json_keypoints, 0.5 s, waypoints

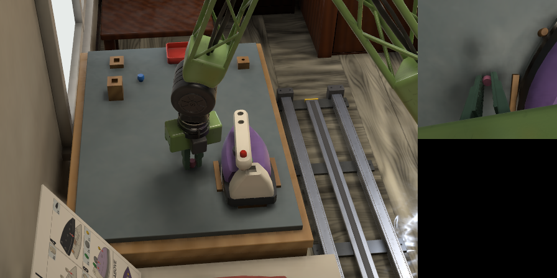R 724 54 18, 11 -9 -99, -61 -79 0, 16. Base. Camera 70 962 1054, 42 -63 -65, -83 -55 0
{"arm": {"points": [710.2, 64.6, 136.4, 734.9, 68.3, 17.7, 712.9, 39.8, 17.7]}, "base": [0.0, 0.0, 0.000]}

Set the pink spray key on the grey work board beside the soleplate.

{"arm": {"points": [710.2, 65.1, 133.9, 738.0, 72.8, 15.1, 709.8, 36.3, 15.1]}}
